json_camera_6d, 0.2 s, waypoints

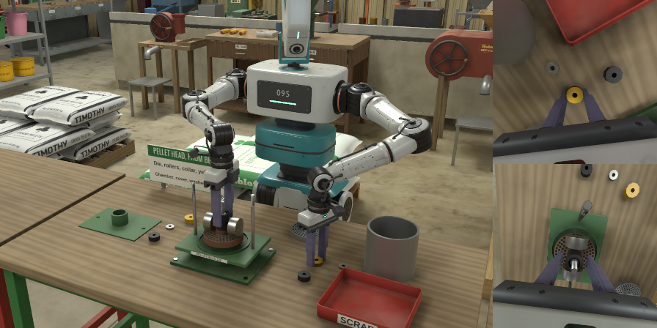R -69 158 1610, 1 93 37, 45 -33 83, 58. L 208 284 1627, 0 93 37, -76 24 -61, 38. Base. Camera 879, -1 -93 -37
{"right": {"position": [-0.069, 0.158, 1.610], "rotation": [-0.893, -0.160, 0.421, 0.450, -0.330, 0.829], "gripper": 0.058}, "left": {"position": [0.208, 0.284, 1.627], "rotation": [0.655, 0.275, -0.704, -0.756, 0.242, -0.609], "gripper": 0.038}, "base": [0.000, 0.000, 0.000]}

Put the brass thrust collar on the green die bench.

{"right": {"position": [-0.069, 0.159, 1.610], "rotation": [-0.893, -0.160, 0.420, 0.450, -0.331, 0.830], "gripper": 0.018}, "left": {"position": [0.208, 0.286, 1.628], "rotation": [0.655, 0.273, -0.705, -0.756, 0.241, -0.609], "gripper": 0.058}, "base": [0.000, 0.000, 0.000]}
